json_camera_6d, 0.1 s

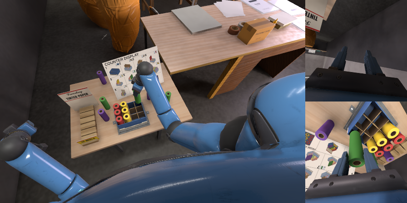R -93 -60 799, -26 39 88, -40 79 -46, 40. L -581 120 587, -62 -12 77, -63 67 -40, 47. Base. Camera 1755, 0 -51 -86
{"right": {"position": [-0.093, -0.060, 0.799], "rotation": [0.880, 0.472, 0.049, -0.398, 0.791, -0.464], "gripper": 0.040}, "left": {"position": [-0.581, 0.120, 0.587], "rotation": [0.467, 0.735, 0.492, -0.630, 0.667, -0.397], "gripper": 0.047}, "base": [0.000, 0.000, 0.000]}

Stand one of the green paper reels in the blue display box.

{"right": {"position": [-0.128, -0.050, 0.792], "rotation": [0.861, 0.507, 0.036, -0.437, 0.775, -0.457], "gripper": 0.030}, "left": {"position": [-0.581, 0.120, 0.586], "rotation": [0.467, 0.735, 0.492, -0.631, 0.667, -0.397], "gripper": 0.047}, "base": [0.000, 0.000, 0.000]}
